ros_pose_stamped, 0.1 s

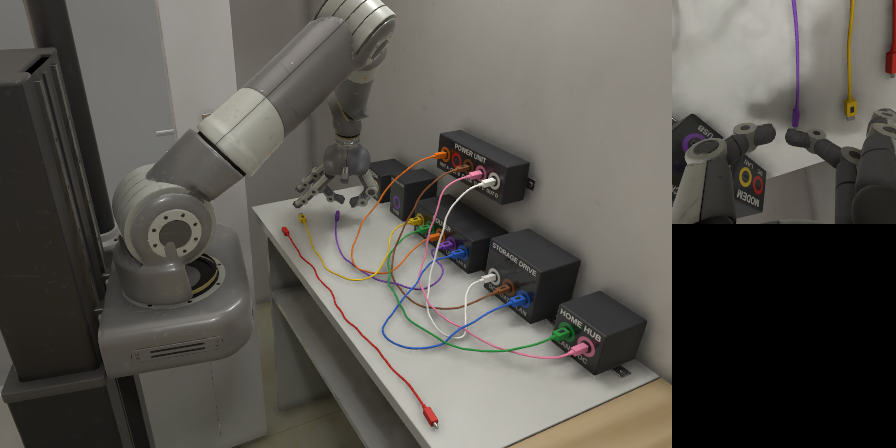R 458 488 54, 3 20 -98, -93 36 4, 11, tips 0 -23 163, 30 118 163, 0 12 158, -30 122 159. Camera 123 -699 648, 22 85 -47, 97 -25 0
pose: {position: {x: 0.4578, y: 0.4876, z: 0.0541}, orientation: {x: -0.559, y: 0.823, z: 0.074, w: 0.071}}
gripper: {position: 0.0112}
thumb: {thumb_x: 0.0000, thumb_y: -0.0229, thumb_z: 0.1634}
index: {index_x: 0.0303, index_y: 0.1176, index_z: 0.1631}
middle: {middle_x: 0.0000, middle_y: 0.0116, middle_z: 0.1581}
ring: {ring_x: -0.0303, ring_y: 0.1219, ring_z: 0.1593}

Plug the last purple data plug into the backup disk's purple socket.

pose: {position: {x: 0.4578, y: 0.4874, z: 0.0543}, orientation: {x: -0.559, y: 0.823, z: 0.074, w: 0.072}}
gripper: {position: 0.0170}
thumb: {thumb_x: 0.0000, thumb_y: -0.0215, thumb_z: 0.1578}
index: {index_x: 0.0303, index_y: 0.1263, index_z: 0.1559}
middle: {middle_x: 0.0000, middle_y: 0.0195, middle_z: 0.1595}
ring: {ring_x: -0.0303, ring_y: 0.1243, ring_z: 0.1574}
